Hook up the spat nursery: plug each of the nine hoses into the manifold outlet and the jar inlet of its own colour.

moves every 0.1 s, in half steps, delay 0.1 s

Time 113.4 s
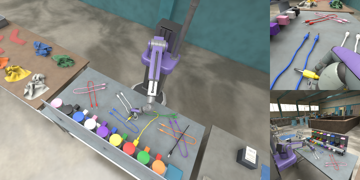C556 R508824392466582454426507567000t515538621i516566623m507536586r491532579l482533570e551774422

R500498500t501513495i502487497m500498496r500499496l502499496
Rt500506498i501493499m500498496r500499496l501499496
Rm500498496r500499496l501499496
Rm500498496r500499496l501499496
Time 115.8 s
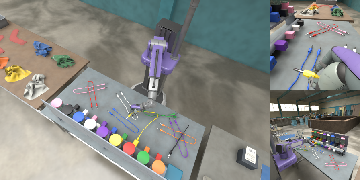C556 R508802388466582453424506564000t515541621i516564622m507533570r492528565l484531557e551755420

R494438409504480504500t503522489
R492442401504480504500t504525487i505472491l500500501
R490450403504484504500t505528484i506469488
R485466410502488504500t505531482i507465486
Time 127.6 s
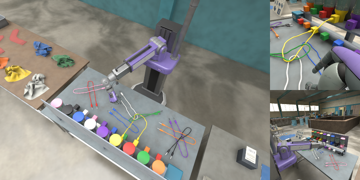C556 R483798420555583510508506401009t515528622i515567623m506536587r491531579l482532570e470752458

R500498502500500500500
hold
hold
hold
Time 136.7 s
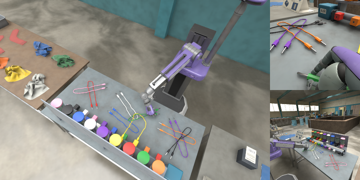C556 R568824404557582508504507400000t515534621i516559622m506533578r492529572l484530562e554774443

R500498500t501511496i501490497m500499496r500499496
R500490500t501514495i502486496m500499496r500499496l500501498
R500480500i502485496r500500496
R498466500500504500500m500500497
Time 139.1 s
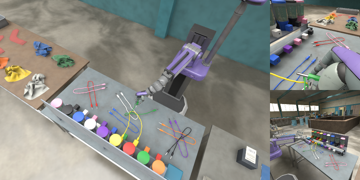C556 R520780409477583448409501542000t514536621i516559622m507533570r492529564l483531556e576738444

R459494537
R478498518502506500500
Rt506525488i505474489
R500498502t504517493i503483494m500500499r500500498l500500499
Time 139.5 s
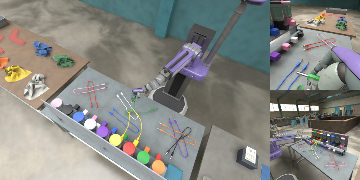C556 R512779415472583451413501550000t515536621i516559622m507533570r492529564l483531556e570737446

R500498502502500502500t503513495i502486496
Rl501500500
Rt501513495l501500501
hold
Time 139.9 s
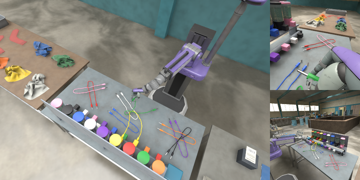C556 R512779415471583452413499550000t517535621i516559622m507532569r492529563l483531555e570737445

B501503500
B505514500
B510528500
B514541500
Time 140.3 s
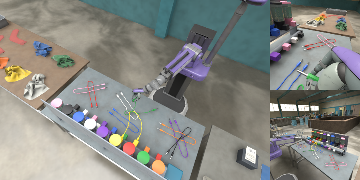C556 R514779413472583452413500550000t517534622i516559622m507532569r492529563l483531555e571737444

B517550500
B518554500
Rt500515494i502487496m500500501 B518553500
B516547500
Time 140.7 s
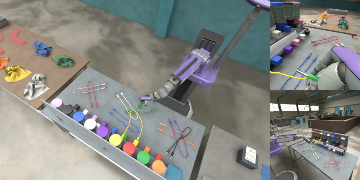C556 R529779394471583452413499550000t517534622i516559622m507532569r492529563l483531555e585737427

B513537499
B508525499
B503511500
hold
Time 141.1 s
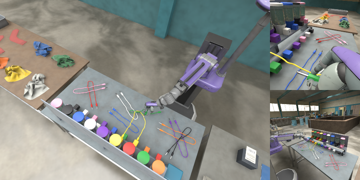C556 R539779383471583452414499550000t515535621i516559622m507532570r492529563l483531555e596737414

hold
hold
hold
hold
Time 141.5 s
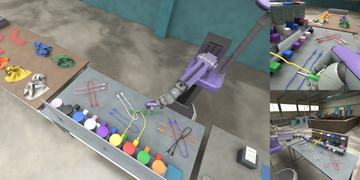C556 R539779384471583452414499550000t515535621i516559622m507532570r492529563l483531555e597737414

hold
R493498489
R484498473
R468500445
R458504424
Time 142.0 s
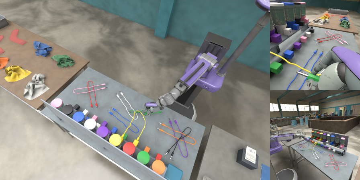C556 R537779381471583452413499550000t515535621i516559622m507532570r492529563l483531555e595737411

R453514416
R456530422500498498500t503516494i503484495
R467554441t503519492i503480493l500500502
R479576462t504523490i504476491
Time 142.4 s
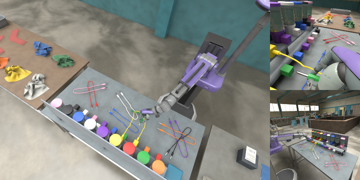C556 R529782366472583452413500550000t515535621i516559622m507532570r492529563l483531555e586740396

R488592479t504526488i505473489
R491598489t505529486i506470487
R484588497t505532483i507467484
R476572502
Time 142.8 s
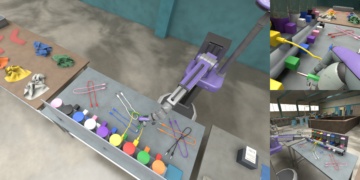C556 R525799359473583452413500550000t516535621i516559622m507532570r492529563l483531556e581754390

R463550509
R457534514
R451520516t503525488i505474489m500500499l501500500
R451514516t502517493i503483494l501500499
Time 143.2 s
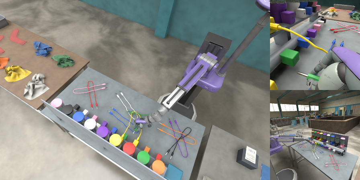C556 R519811360473583452413500550000t516535621i516559622m507532570r492529563l483531556e575765391

R455510512t501513495i502486496l501500500
R461506509
R474502504
R484500503t501520493i503483494
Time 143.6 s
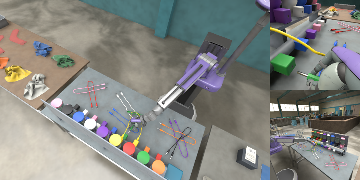C556 R509814363473583452413500550000t516534622i516559622m507532569r493529563l483531556e567767392

R492498501
hold
hold
hold
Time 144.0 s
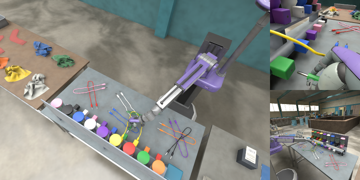C556 R507814363473583452413500550000t516535622i516559622m507532569r493529563l483531556e565767392

R498498498498498502500
R497498494498496502500
R495498492500494500500
R495496492500494500500
R493496491
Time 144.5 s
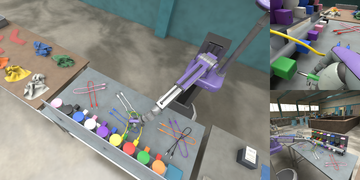C556 R506814361473583451412500548000t516535622i516560622m507532569r493529563l483531556e564768391

R493496489
R493498487t502522491i504479493l500500501
R495498486t502526488i504475490
R497498490t503528486i501471487
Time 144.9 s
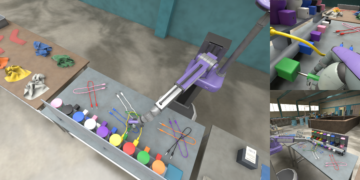C556 R505814359474583450411500546000t516536622i520560622m507532569r493529563l483531556e562768390

Rt504531483i497469485l501500501
Rt506534481i503465482
Rt506535479i505463481
hold
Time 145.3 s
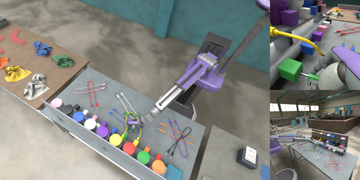C556 R504814358474583450411500547000t514537622i517560622m507532569r493529563l483531556e562768389

hold
R498498496500502500500t508539475i508459477
R495498490502504500500t508540475i508458476
R493498485502508500500t509540474
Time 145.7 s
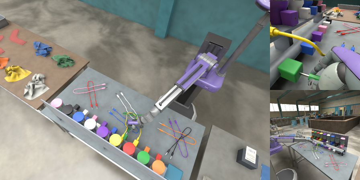C556 R504814358474583450412500547000t513537621i517560622m507532569r493529563l483531556e562768388

R495498486500512500500i509457475
R495498484500514500500
R496498482500514500500
R496500482500512500500
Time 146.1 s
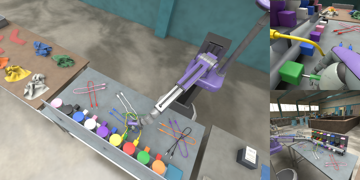C556 R503814356470583453416500554000t509539621i516560622m507532569r493529563l483531556e561768384

R496502482500508500500
R493502483500500502500
R493502485502492502500
R495502492502486500500
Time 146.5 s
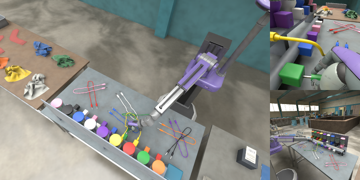C556 R503813356467583455420500559000t506540620i516561622m507532569r493529563l483531556e561768381

R496502496500482500500
R498502496500484500500
hold
hold
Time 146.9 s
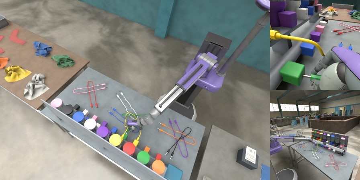C556 R503813356471583452415500552000t508539620i516561622m507532569r493529563l483531556e561767384

hold
R499502494498498502500t512535479i508460479m500500502r499500501l500500502
R500502496t509520491i504475491m500501507r499500503l501500506
Rt508500499i501496499m500503513r499501510l500500510
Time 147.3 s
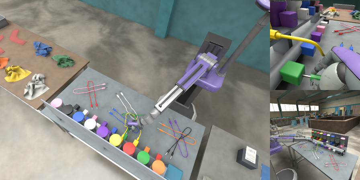C556 R503813356471582451414500552000t508539620i516561622m507532570r492529564l483531557e561768385

R500500496t507492501i499503500m500502510r500501507l500501509
R500500496t506492501i498504500m500503509r500501504l500501505
R500500500t504494501i498504500m500502506r500501503l500501502
R501498506r499501503l500501502
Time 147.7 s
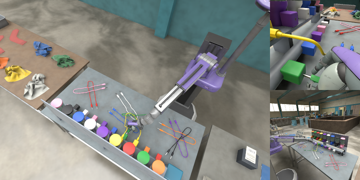C556 R503814356471582451414500551004t515531621i516564622m507535583r492530573l482532566e561768385

R505498510502500498500t500500501r499501503l500501502
R511498517t499501500r500501503l500501502
R514500523502498498500l500500502
R516500529r500500501l500500503
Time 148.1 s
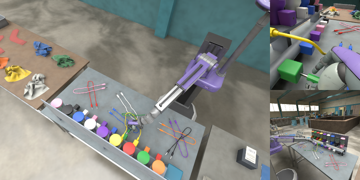C556 R504814358472583452414500551006t516530622i515566622m507536586r491531577l482533568e562768386

R514500529502498500500
R510500523502498500500i500499500
R507500515
R503500508
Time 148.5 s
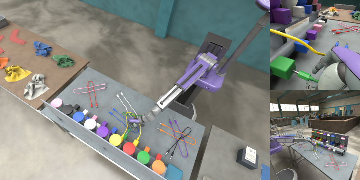C556 R507814363473584452413500550006t515530622i515565622m507536586r491531578l482532570e565768391

hold
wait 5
Rt500502500i500504501
R502498502498500502500t500505500i500501500
R502498502498500500500i500499500
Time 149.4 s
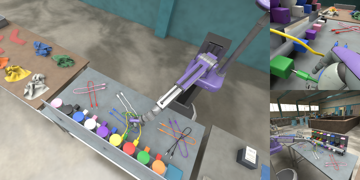C556 R507815363473584452413500550005t515531622i515566623m507536586r491531578l482532570e565768392

R502498502500500500500t499505500i500497500
Rt500499500i500499500
Rt500498500i500498500
Ri500496500
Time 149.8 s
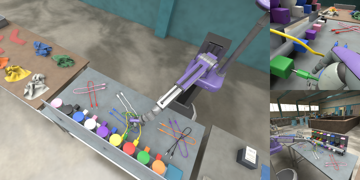C556 R507815363472583452413500550000t515535622i515565623m507536586r491531578l482532570e565768392

Ri501495499
Ri501495499
hold
Ri499503501
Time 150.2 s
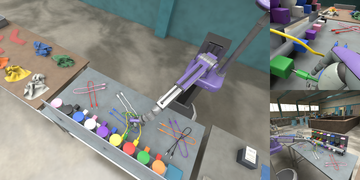C556 R507815363472583452413500550000t515533622i516559622m507536586r491531578l482532570e565768392

hold
hold
Ri500497500
Ri501496499
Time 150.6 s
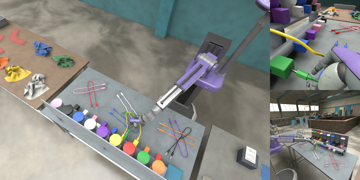C556 R507815363472583452413500550002t515533622i516563622m507536586r491531578l482532570e565768392

Ri501495499
hold
Ri499505501
Ri499503501
Ri500498500
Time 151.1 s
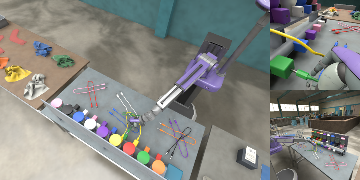C556 R507815363472583452413500550000t515533622i516558622m507536586r491531578l482532570e565768392

Ri501496499
Ri501496499
Ri501496499
hold
Ri500499500
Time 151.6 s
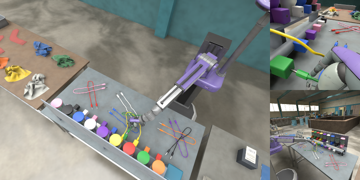C556 R507815363472583452413500550000t515533622i517555621m507536586r491531578l482532570e565768392

Ri500499500
Ri500498500
Rt500506498i500497499r500500499
Rt500502500i500499500
hold
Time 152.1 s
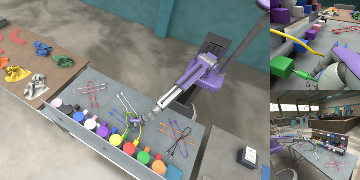C556 R507815363472583452413500550000t515533622i517553620m507536586r491531578l482532570e565768392

Rt501506498i501494498m500499499r500500498l501500500
Rt501509497i501492497m500498496r500499496l501499496
Rl502499496
Rm500498496r500499496l502499496
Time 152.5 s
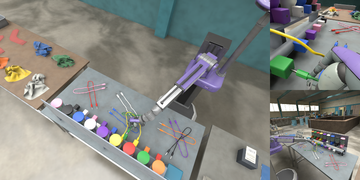C556 R507815363472583452413500550000t515535622i517552620m507535585r491531577l482532569e565768392

Ri502492497m500498496r500499496l501500496
Rt501508497m500499496r500499496l501499496
Rt501509497m500499496r500499496l501499496
Rt501512496i501488496m500499496r500499496l501500496
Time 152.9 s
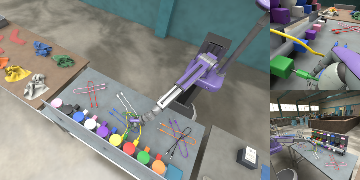C556 R507815363472583452413500550000t515536621i518553620m507533580r492530572l483531563e565768392

R500498498t502516494i502484493m500499496r500499496
R499498492m500499496r500499496l500500498
R499498488t502518493i503483492m500499496r500500496l500500498
R499498486t503520492i504480491m500500497r500500496
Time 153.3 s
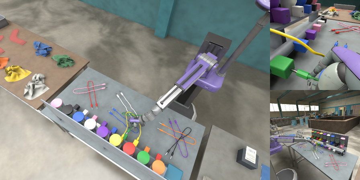C556 R507815363472583452413500550000t515536621i517552620m507532575r492529568l484531559e565768392

R498498482t503523490i504478489m500500497
R496498476t504525488i505474487m500501498r500500497
R496500474t506527487i506472485m500501498
R496502472500498500500
